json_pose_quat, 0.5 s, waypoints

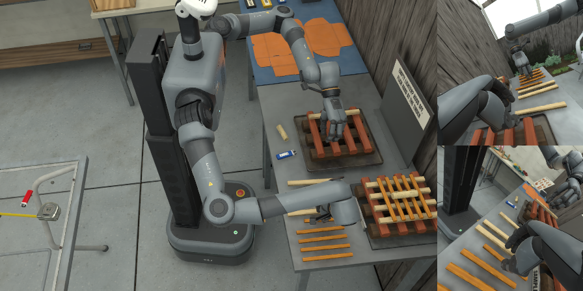R 501 -340 896, 0 0 -100, -21 98 -1, 22, tips 17 27 124, 25 66 125, 6 66 124, -13 40 66. L 511 -72 993, -11 -26 -96, -45 87 -19, 27, tips 17 -25 124, 25 -69 125, 6 -69 124, -13 -40 67. Base. Camera 350 -1026 2100, -16 61 -77, 99 14 -9
{"right": {"position": [0.501, -0.340, 0.896], "rotation": [0.001, -0.108, 0.994, -0.002], "gripper": 0.022, "thumb": [0.017, 0.027, 0.124], "index": [0.025, 0.066, 0.125], "middle": [0.006, 0.066, 0.124], "ring": [-0.013, 0.040, 0.066]}, "left": {"position": [0.511, -0.072, 0.993], "rotation": [0.085, 0.224, -0.964, 0.117], "gripper": 0.027, "thumb": [0.017, -0.025, 0.124], "index": [0.025, -0.069, 0.125], "middle": [0.006, -0.069, 0.124], "ring": [-0.013, -0.040, 0.067]}, "base": [0.000, 0.000, 0.000]}

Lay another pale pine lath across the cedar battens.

{"right": {"gripper": 0.023}, "left": {"position": [0.445, -0.176, 0.961], "rotation": [0.001, 0.082, -0.997, 0.001], "gripper": 0.028, "index": [0.026, -0.069, 0.125]}}
